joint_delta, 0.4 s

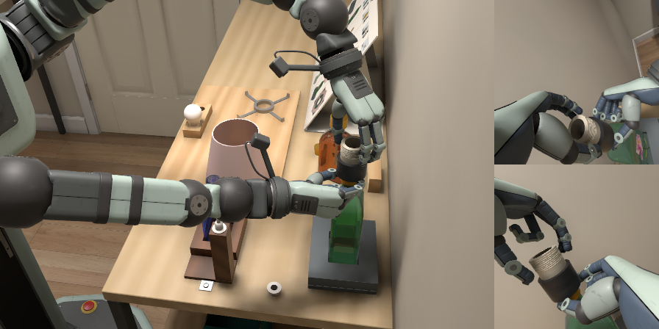R joints 90 -17 47 45 -8 23 30, 662 244 988, 25 95 -20, 97 -25 -1, 14, tips 14 21 104, 14 58 105, 5 38 53, -8 36 46. L joints 129 10 -12 63 -34 -31 -18, 663 246 1049, 0 0 -100, -86 50 -1, 49, tips 13 -8 105, 20 -70 105, 6 -69 105, -8 -35 50. Torso joints 725. Base. Camera 829 -372 1545, -38 67 -64, 89 46 -5

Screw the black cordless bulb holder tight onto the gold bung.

R497498500495502496500486t504539479i506460477m500500500r500500500 L561338514636844574885503t500501500i500499500m500498500r500501505 B500500500
